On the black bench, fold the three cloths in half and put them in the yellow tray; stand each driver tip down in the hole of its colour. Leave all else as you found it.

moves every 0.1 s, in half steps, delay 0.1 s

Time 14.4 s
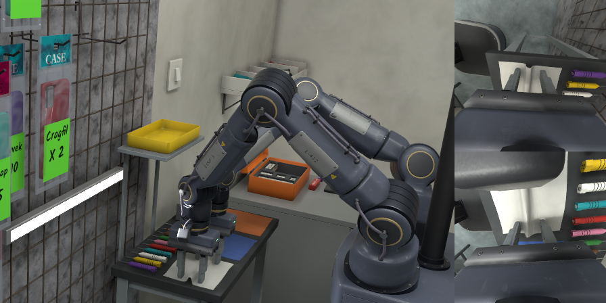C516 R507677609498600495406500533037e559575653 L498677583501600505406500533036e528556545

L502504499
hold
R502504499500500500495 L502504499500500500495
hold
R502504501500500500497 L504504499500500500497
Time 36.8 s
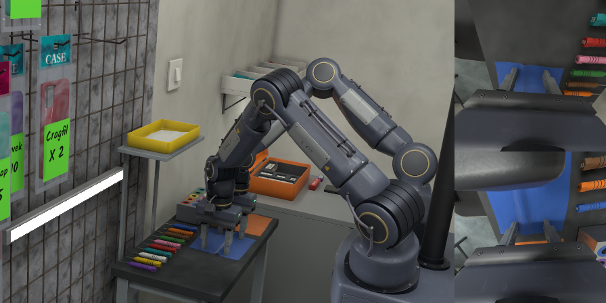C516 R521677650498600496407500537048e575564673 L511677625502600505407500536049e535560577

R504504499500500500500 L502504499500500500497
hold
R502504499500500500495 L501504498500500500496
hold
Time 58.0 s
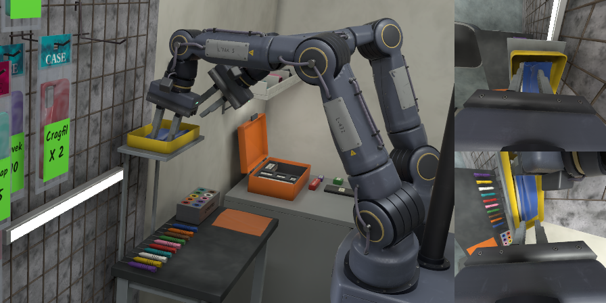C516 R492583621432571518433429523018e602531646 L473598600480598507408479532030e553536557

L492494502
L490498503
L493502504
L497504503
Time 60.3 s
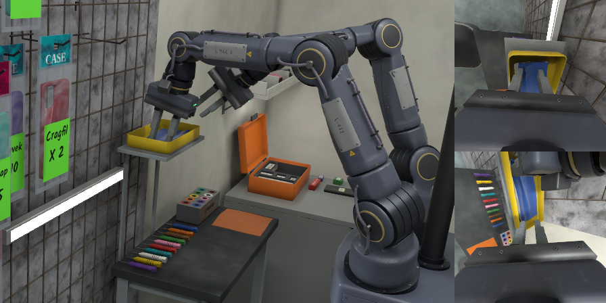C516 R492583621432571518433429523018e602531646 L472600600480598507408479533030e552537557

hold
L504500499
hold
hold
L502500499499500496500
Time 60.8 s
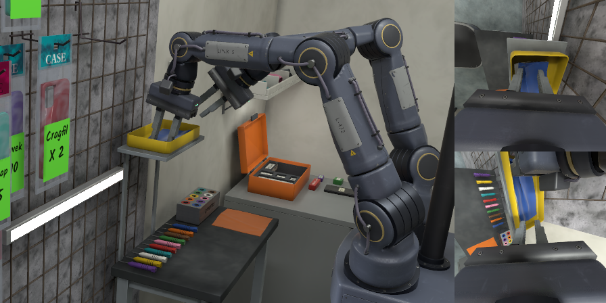C516 R492583621432571518433429523018e602531646 L473600600480598507408479533030e553536557

L502502499495500491500
L502504499494500487500
L502504501493500483500
L502504499493500481500
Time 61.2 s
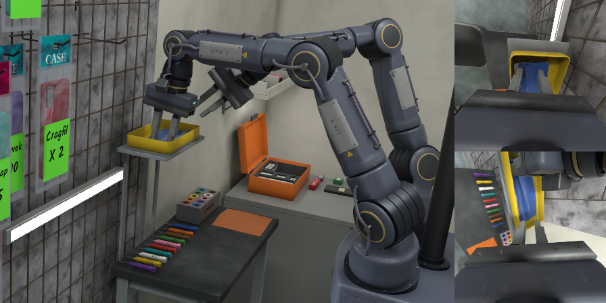C516 R492583621432571518433429523018e602531646 L473600599488599504407487533030e550539559

L500504500495500483500
L502502499496500487500
L502502499498500492500
hold
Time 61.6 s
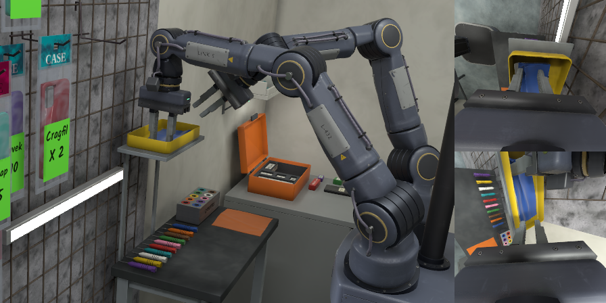C516 R492583621432571518433429523018e602531646 L473601599499600500406498533030e543544563

hold
L501502502
L497500503500500500504
L494500502
L494502502500500500508
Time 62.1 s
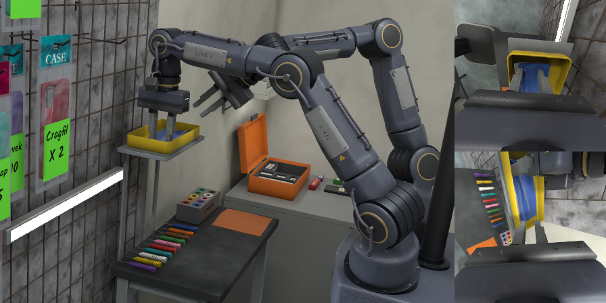C516 R492583621432571518433429523018e602531646 L472601600500600500406500533030e542546564

hold
L499500502500500500512
L497500503
L496502501
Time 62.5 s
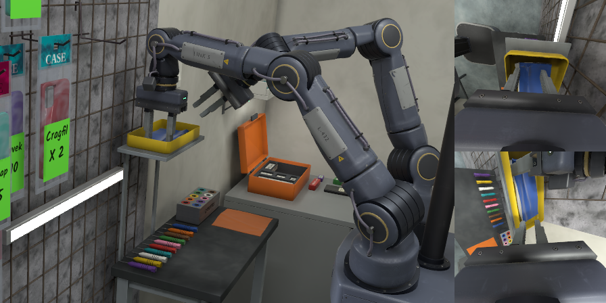C516 R492583621432571518433429523018e602531646 L471601600500600500406500533042e541547565

hold
hold
hold
R504498501 L504486499501500504500
R507498502 L506470498502500508500
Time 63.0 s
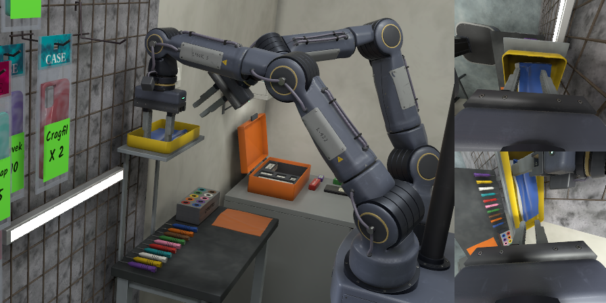C516 R492583621432571518433429523018e602531646 L470601600500600500406500533042e540548565

R514498504 L510456497504500513500
R519498507500500500505 L515450496507498517500
R524500510 L524456495508498521500
R529500513499500498508 L532466495508500523500e567448464
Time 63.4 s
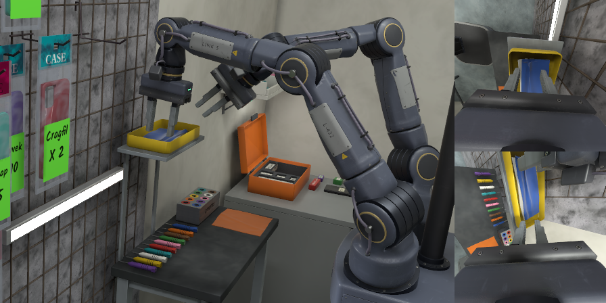C516 R494583622432571518433429523018e604531647 L471594600493600502406493533042e546542561

R534498517499500496500 L543474498509502524500e572452459
R537500521498500494503 L551478502509500524500e571458449
R538500523 L554482506509500524500
R538500523499500496504 L556486507509500524500
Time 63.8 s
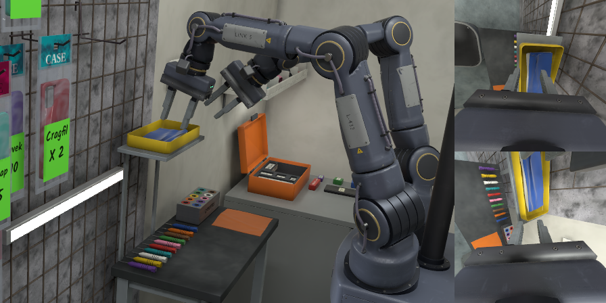C516 R500583626433572518432431523029e609529650 L479587599475597509409474532042e562531551

R539504526496500493500 L559496510508500523500
R540510530495500491503 L565504515509502518500
R540518532498500492500 L569512522511502516500
R541524534498500492504 L568518527511502518497
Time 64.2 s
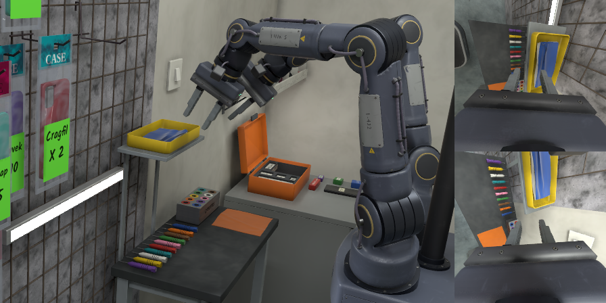C516 R508584631436575516429434525036e617528654 L491586602459590515415456529042e575526539

R538528539497500490500 L560524535509502516500
R533532543497500488500 L547528541508502514500
R525534543497500488500 L533532545505502503500
R522536542495500489500 L525536545500500494504
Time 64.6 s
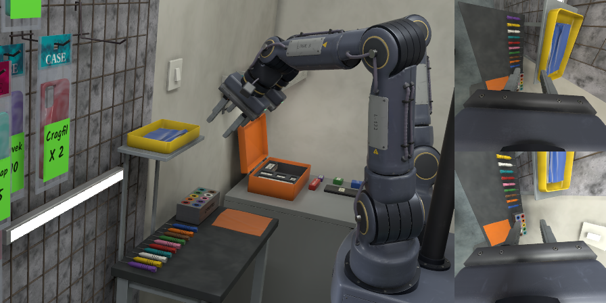C516 R516591641442580514424441526040e622528658 L505591610447582523423442527039e580525534

R520540540495500489500 L523540543497500488500
R522546542497500488504 L525544545495500489505
R520550542497500488500 L523550545495500489500
R520550540497500490505 L521550546497500488500
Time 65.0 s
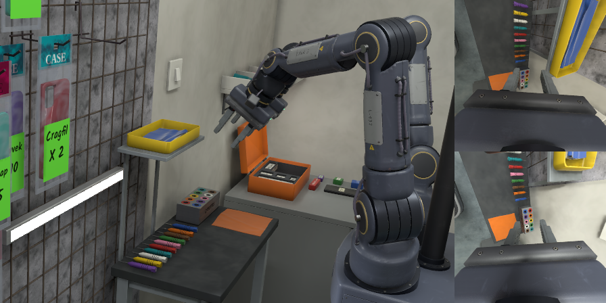C516 R520599649449585512419447527040e623529661 L510599619452585522420447528044e578525545

R520554542497500488500 L522556548497500488500
R520556540495498489506 L523556545497500488503
R520558540495498489500 L523558545497500488500
R520558540497500488500 L523560545497500488500e490520567
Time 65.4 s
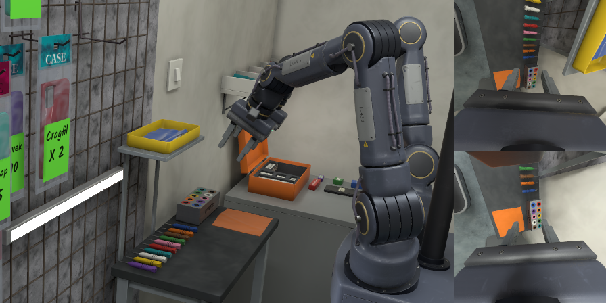C516 R524612659457590509415456529047e622530663 L515612631460590519415456529047e575528558

R522560540497500488500 L521560546497500488500
R519558538497500490503 L520556542497500490503
R519558536497500490500 L522558540497498490500
R519558536497500488500 L520558540497498488500
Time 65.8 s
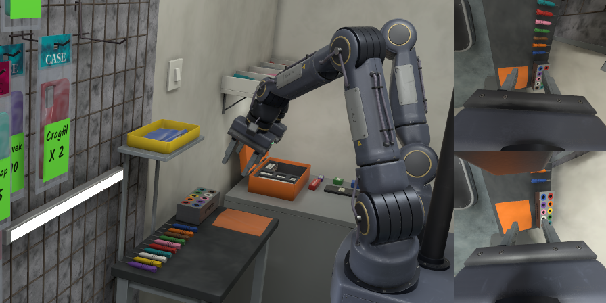C516 R528624668464593506412463529050e617532667 L518624640467593516412464530050e572532572

R517556539496500487500 L518556543496500487500
R516554541496500487500 L518556543496502487500
R517556545496500485500 L517558547496500485500
R517556545494500485500 L516556550496500485500
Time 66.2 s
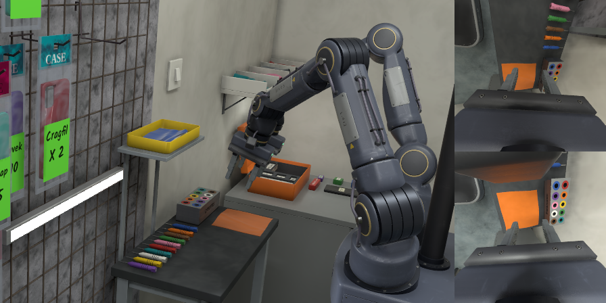C516 R531637676472596504409472530050e611537672 L522637649476596513409473530050e567540584

R514558544494500485500 L515558546496500485500
R511558540496500487500 L512558542496500487500
R508558535496500487500 L510558537496500487500
R506560527496500485500 L508562529496500485500
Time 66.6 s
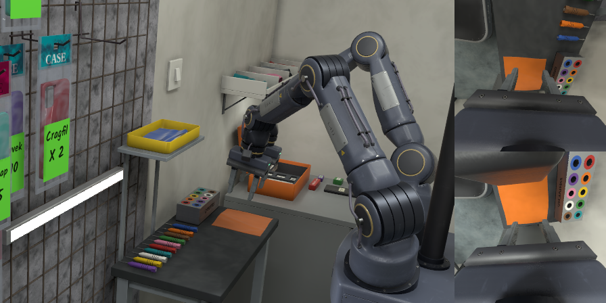C516 R534651688485599499406486531050e604544679 L526651661488599509406486531050e561552595

R504562515496500487500 L505562517496500487500
R502562508497500488500 L502562508497500488500
R502558501498500492500 L500558500498500492500
R500550500499500496500 L499550498499500496500
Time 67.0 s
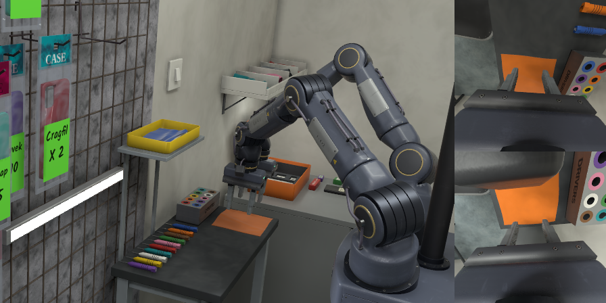C516 R535666692495600496405497531050e595554685 L526666666498600505405497531050e555565602

R501536498501500498500 L499536498501500498500
R501522498501500498500 L502522499501500498500
R499510496 L501510498
hold
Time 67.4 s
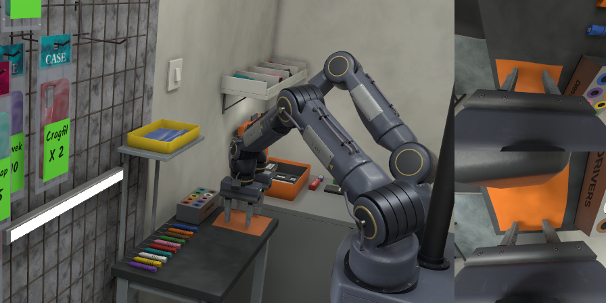C516 R535674692498600495405500531050e590559686 L526674666501600505405500531050e552571604

hold
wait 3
L499498496
R499496496
hold
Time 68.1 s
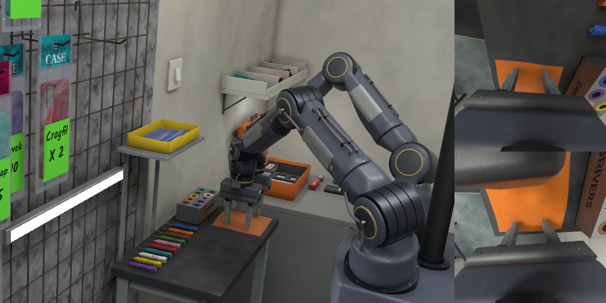C516 R535675692498600495405500531050e590560686 L526675666501600505405500531050e552571604

hold
hold
R501502498 L501502498
R503508497 L503508497
R505512496500502500500 L503512497
